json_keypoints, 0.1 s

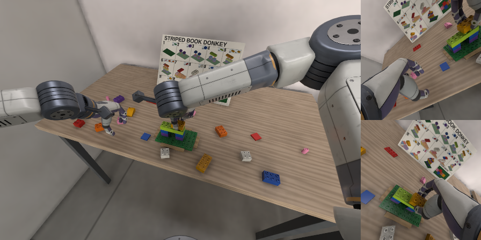R 506 -8 840, 1 0 -100, 95 -32 1, 26, tips 15 26 124, 23 67 125, 6 66 125, -10 42 56, -22 42 51. L 498 220 841, 0 0 -100, -95 33 0, 48, tips 15 -16 124, 24 -78 125, 6 -78 125, -10 -40 66, -22 -39 60. Base. Head -2 46. Camera 131 -3 1241, 70 -2 -71, -3 -100 0
{"right": {"points": [504.4, -8.7, 960.0, 484.6, -0.7, 839.8, 527.7, -15.5, 840.3], "thumb": [15.3, 25.8, 124.0], "index": [23.5, 66.6, 125.1], "middle": [6.2, 66.2, 125.1], "ring": [-9.8, 42.1, 56.2], "little": [-21.8, 41.9, 50.8]}, "left": {"points": [497.2, 219.5, 960.7, 465.8, 230.9, 840.6, 529.8, 208.7, 840.9], "thumb": [14.8, -15.6, 124.4], "index": [23.9, -78.1, 125.3], "middle": [6.0, -78.5, 124.8], "ring": [-10.1, -40.3, 66.2], "little": [-21.5, -39.0, 59.8]}, "base": [0.0, 0.0, 0.000], "head": [-0.034, 0.796]}

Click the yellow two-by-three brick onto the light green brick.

{"right": {"points": [504.5, -8.6, 956.0, 491.5, -3.0, 835.9, 520.8, -13.1, 836.2], "thumb": [17.8, 55.6, 113.0], "index": [21.6, 50.8, 120.2], "middle": [5.5, 50.4, 118.3], "ring": [-9.9, 42.3, 56.1], "little": [-21.1, 41.0, 51.5]}, "left": {"points": [497.4, 219.8, 960.6, 466.1, 231.0, 840.5, 529.6, 209.0, 840.7], "thumb": [14.8, -14.9, 124.4], "index": [24.0, -79.0, 125.2], "middle": [6.0, -78.6, 124.8], "little": [-21.6, -39.0, 59.4]}, "base": [0.0, -0.2, 0.000]}
